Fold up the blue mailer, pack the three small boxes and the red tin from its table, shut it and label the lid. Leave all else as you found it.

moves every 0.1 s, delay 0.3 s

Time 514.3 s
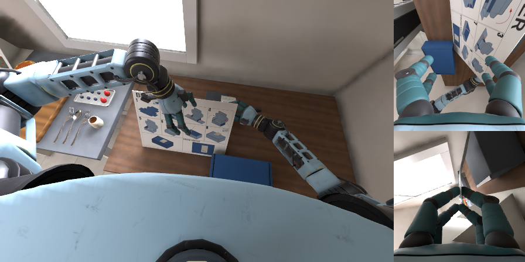C566 R539647348426520564494593465000t519496631i519507631m481504631r481493631e596605244 L490608312533594494517500598090t519553632i519447631m481447631r481553631e398564298 E506566

R512488485m500475484
Rr500525485
Rt500513493i500480489m500478487r500522487
Rt500508496i500487494m500485492r500515492
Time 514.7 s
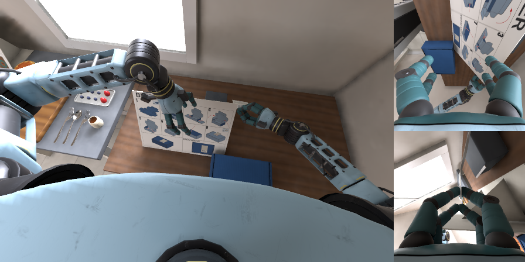C566 R549639339426525562493589456000t519496630i519507630m481504631r481494631e609593236 L490608312533594494517500598090t519553632i519447631m481447631r481553631e398564298 E506566

Rt500506497i500490495m500488494r500512494
R500499498 B497499500
B488497500
R500499498500500500500 B475493500
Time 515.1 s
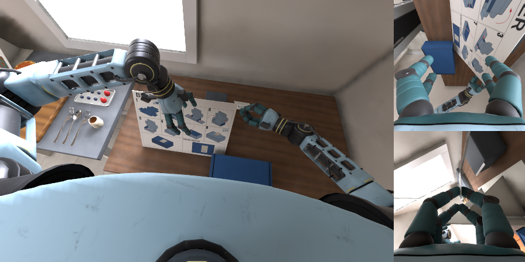C566 R551637336425525561492588454000t519496630i519507630m481504631r481494631e610592234 L490608312533594494517500598090t519553632i519447631m481447631r481553631e398564298 E506566

B462490499
B451487499
B443485499
B439483499
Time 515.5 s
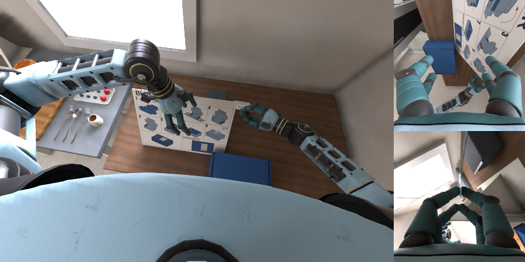C566 R551637335425526561493588454000t519496630i519507631m481504631r481493631e611592231 L490608311533594494517501598090t519553632i519447631m481447631r481553631e398564296 E506566

B438483499
B441484499
B447486499
B456488499
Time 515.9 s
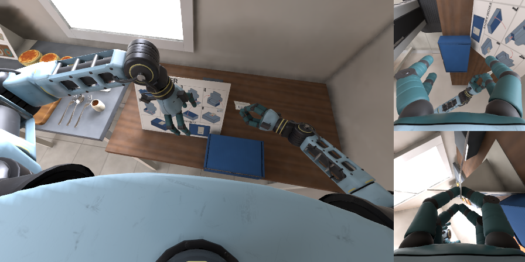C566 R551637336425525561492589454000t519496630i519507631m481504631r481493631e611592235 L490607311533594494517500598090t519553632i519447631m481447631r481553631e398564299 E506566

B466491499
B479494499
Rt499507497i501489495
Ri501489495
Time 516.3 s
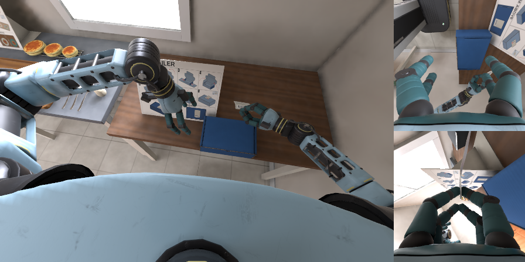C566 R551637337425525561492589454000t519496630i519507631m481504631r481493631e610593234 L490608312533594494517500598090t519553632i519447631m481447631r481553631e398564298 E506566

Ri501489495
Ri501489495
Rt500507497i501490495
Ri501490495
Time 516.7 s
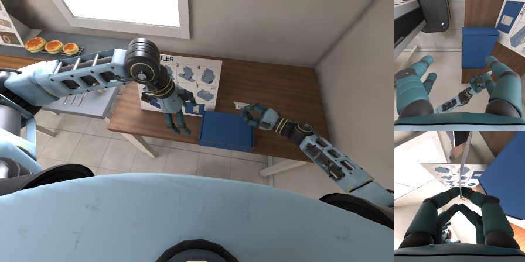C566 R551637337425525561492589454000t518496630i519507631m481504631r481493631e610593236 L490608312533594494517500598090t519553632i519447631m481447631r481553631e398564300 E506566

Ri501489495
Ri501489495
Ri501489495
Ri501489495
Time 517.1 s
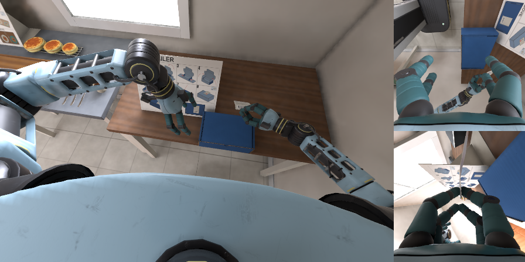C566 R551637336425525561492588454000t518496630i519507631m481504631r481493631e611592235 L490608312533594494517500598090t519553632i519447631m481447631r481553631e398564298 E506566

Ri501489495
Ri501489495
Ri501489495
R496499497497500500500i501489495
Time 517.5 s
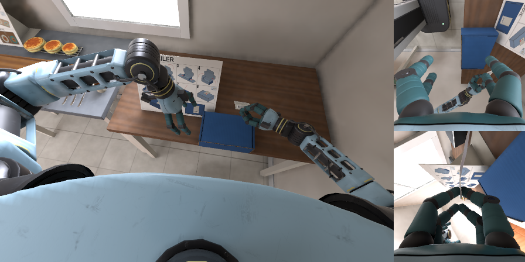C566 R551637336425525561492588454000t518496630i519507631m481504631r481493631e610592234 L490608312533594494517500598090t519553632i519447631m481447631r481553631e398564298 E506566

R484499492489500502500i501489495
R473498485481499503500i501489495
R465498480476499504500i501489495m500487493r500513494
R465499478475499504500t500509496i501486494m500484492r500516492
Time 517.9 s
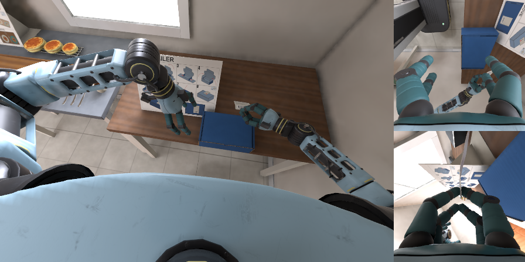C566 R551637336425526561492588453000t518496630i519507631m481504631r481493631e611592235 L490608312533594494517500598090t519553632i519447631m481447631r481553631e398564298 E506566

R472505480478500503500t500511495i501484492m500482490r500518490
R480511483484500502500t500512494i501481490m500479488r500521489
R488515486t500514493i501479488m500477486r500523487
R493517487496499500500i501478487r500524486
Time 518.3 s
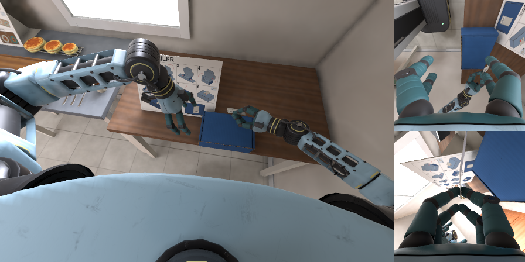C566 R541637331423536553489575435000t518496630i519507631m481504631r481493631e615586240 L490608312533594494517500598090t519553632i519447631m481447631r481553631e398564298 E506566

R496517486t500509496i501485493m500483491r500516492
R497516485t500506497i501489495m500487494r500512494
R498516484i501489495
R498516485i502489495
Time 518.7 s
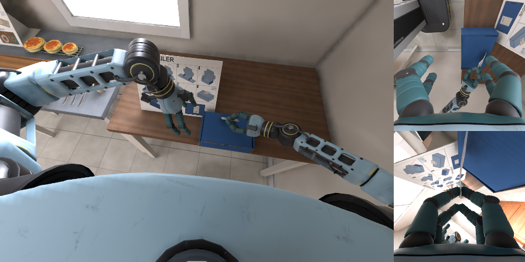C566 R536640327423541548488565425000t518496630i519507631m481504631r481494631e616584242 L490608312533594494517500598090t519553632i519447631m481447631r481553631e398564298 E506566

R498518486i502489495
R498518487i502489495
R498519489i502489495
R498520490i502489495
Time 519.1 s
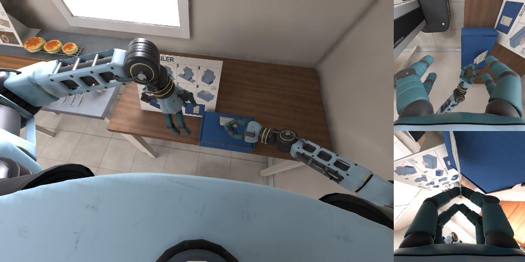C566 R535647322422542547488564424000t518496631i519507631m481504632r481493631e615587239 L490608312533594494517500598090t519553632i519447631m481447631r481553631e398564298 E506566

R499521491i502489495
R499519493i502489495
R499513495i502489495
Ri502489495
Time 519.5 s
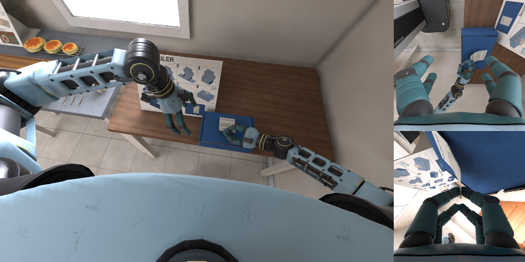C566 R535652318422542547488564424000t518496631i519507631m481504632r481493631e612590236 L490608312533594494517500598090t519553632i519447631m481447631r481553631e398564298 E506566

Ri502489495
Ri502489495
Ri502489495
Ri501490496m500488494r500512495
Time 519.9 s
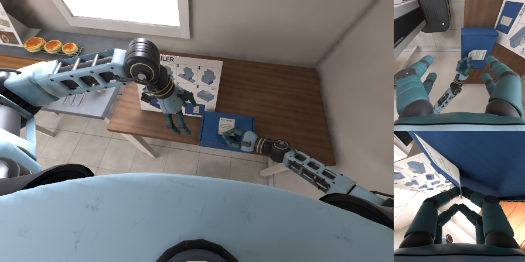C566 R534658317422542547488565425000t518496631i519507631m481504632r481493631e610593235 L490608312533594494517500598090t519553632i519447631m481447631r481553631e398564298 E506566

R499499501492500501500t500503499i501496498m500495498r500505498
R500499504481500502500t500499500i500501500m500501500r500499500
R500499507472501503500t500497500i500503500m500503500r500498500
R502500509467501503500t500499500i500499500m500500499r500501500
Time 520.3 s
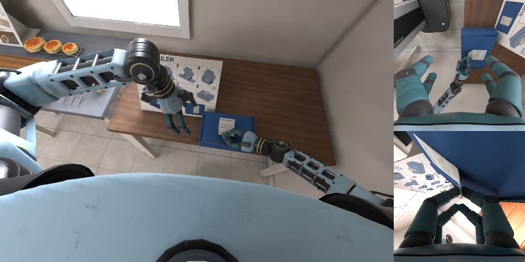C566 R534658316422542547489565424000t518496631i519508631m481504632r481493631e610593235 L490608312533594494517500598090t519553632i519447631m481447631r481553631e398564298 E506566

R502501510466501502500t500498500i500502500m500501500r500499500
R502501510466501500500t500495500i500506500m500506500r500495500
R501501508470501497500t500486500i500514500m500513500r500489500
R500501506474501493500t500493501i500508500m500506500r500496500
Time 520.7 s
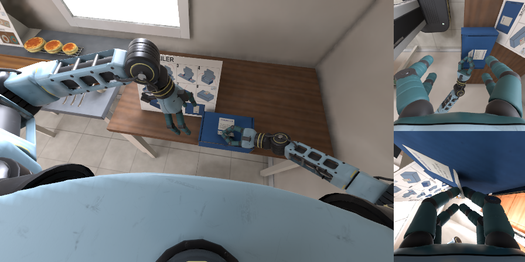C566 R534658318421548539487548413000t518494631i519509631m481507632r481491632e612589245 L490608312533594494517500598090t519553632i519447631m481447631r481553631e398564299 E506566

R499501503479501491500t500489500i500516499m500512499r500490499
R498501502482502490500t500492500i500516499m500510499r500491499
R498501500487501491500i500515499
R498501499492501492500m500503500r500496500
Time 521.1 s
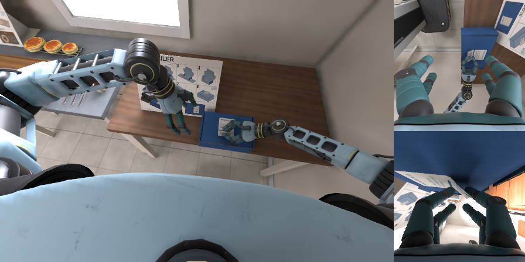C566 R534659320422560518485510402018t518484631i519518631m481515632r481485632e612584256 L490608312533594494517500598090t519553632i519447631m481447631r481553631e398564298 E506566

R498501497496500494500t501489500i500515499m500507500r500492500
R498502496498500495500t501487500
R498501495t501486501i500514500
R498501494t501487501i500503501m500504500r500496500
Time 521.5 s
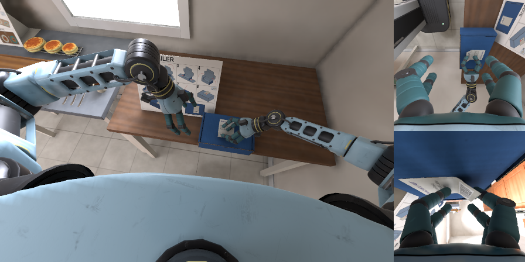C566 R534660321429570509484496401034t518479630i519529630m481524631r481476631e611581263 L490608312533594494517500598090t519553632i519447631m481447631r481553631e398564298 E506566

R499502495t501484500i500497501m500507500r500494500
R499502496t502486500i500494501m500506500
R499502497500500500500t502488500i500496501
R499502496t502488500i500500501m500504500r500495500
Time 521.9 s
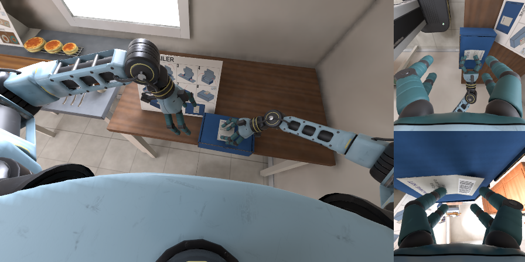C566 R534660320432573508484495401055t518470630i519542630m481529631r481470631e612580264 L490608312533594494517500598090t519553632i519447631m481447631r481553631e398564299 E506566

R500502496
R500502496t501491501r500497500
R500502497t501494501
R500502497t501496501m500501500
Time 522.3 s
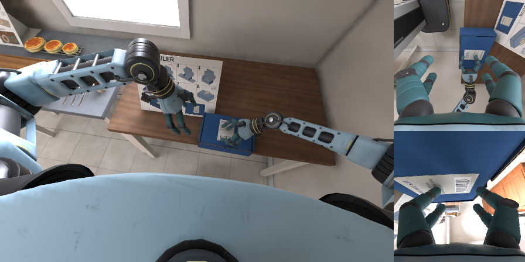C566 R533659319432573508484495401059t519461630i519537631m481535631r481465631e612579264 L491608312533594494517500598090t519553632i519447631m481447631r481553631e398564299 E506566

Rt501498501
Rt501500501
Rt501501500
R499503498t501502500
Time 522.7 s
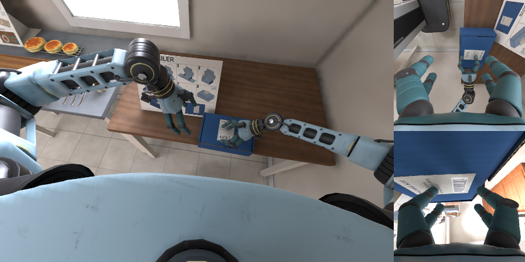C566 R533659318432573508484496401066t519456631i519538631m481537631r481462631e613579263 L491608312533594494517500598090t519553632i519447631m481447631r481553631e398564299 E506566

Rt501503500
Rt501504500
R499500498t501502500i500498500m500498500r500502500
R499495498498500500500t500506500i500491499m500492499r500509499
R499490499498500496500t500511500i500485498m500485498r500515498
R500488504497500486500t500503500i500503500m500503500r500497500
R501491509497500476500m500508501
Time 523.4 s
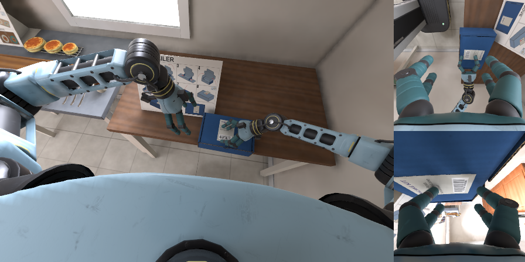C566 R533659317432573509484497401065t518457631i519538631m481537631r481462631e613579263 L490608312533594494517500598090t519553632i519447631m481447631r481553631e398564298 E506566

R501495512498501471500
R501499514498501470500
R501501513499501471500m500502500e476491536
R501502513498501470500
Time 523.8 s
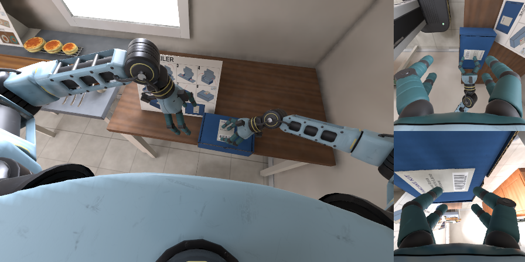C566 R533657318441581506483495402056t519462631i519534631m481534631r481466631e612575266 L490608312533594494517500598090t519553632i519447631m481447631r481553631e398564298 E506566

R501504513498501468500
R501506513498501469500
R501510510499501476500
R500511505
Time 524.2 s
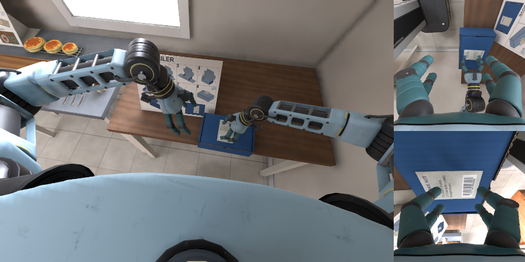C566 R535658322470595504481499402061t519461631i519538631m481539631r481462631e606572277 L490608312533594494517500598090t519553632i519447631m481447631r481553631e398564298 E506566

R500508501500500493500
R500504499
hold
hold
